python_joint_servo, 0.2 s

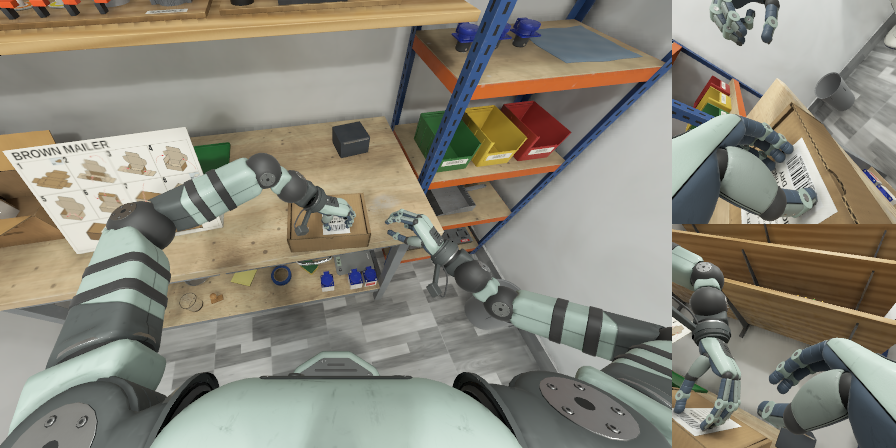R joints 43 74 91 124 -37 -10 -103, 440 -135 1061, 45 77 -45, 54 17 82, 17, tips 12 24 105, 20 54 105, 5 55 105, -8 34 55. L joints 79 28 99 92 56 -1 -107, 492 -7 987, 1 -3 -100, -22 97 -4, 39, tips 13 -13 104, 18 -65 105, 4 -66 105, -10 -66 102. Torso joints 823. Base. Head 0 56. Camera 125 -1 1544, 56 0 -83, 0 -100 0
right.servo_j([0.744, 1.290, 1.580, 2.161, -0.646, -0.179, -1.801])
right.gripper.move(0.017)
right.move_thumb(0.012, 0.024, 0.105)
right.move_index(0.020, 0.054, 0.105)
right.move_middle(0.005, 0.055, 0.105)
right.move_ring(-0.008, 0.034, 0.055)
left.servo_j([1.376, 0.486, 1.726, 1.601, 0.977, -0.011, -1.869])
left.gripper.move(0.039)
left.move_thumb(0.013, -0.013, 0.104)
left.move_index(0.018, -0.065, 0.105)
left.move_middle(0.004, -0.066, 0.105)
left.move_ring(-0.010, -0.066, 0.102)
torso.move(0.823)
base.move(0.000, 0.000, 0.000)
head.move(0.000, 0.978)

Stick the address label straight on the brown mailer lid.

right.servo_j([0.745, 1.288, 1.580, 2.159, -0.644, -0.179, -1.799])
right.move_thumb(0.013, 0.024, 0.105)
left.servo_j([1.372, 0.483, 1.721, 1.588, 0.973, -0.016, -1.880])
left.move_thumb(0.013, -0.014, 0.104)
left.move_index(0.018, -0.064, 0.105)
left.move_middle(0.003, -0.067, 0.105)
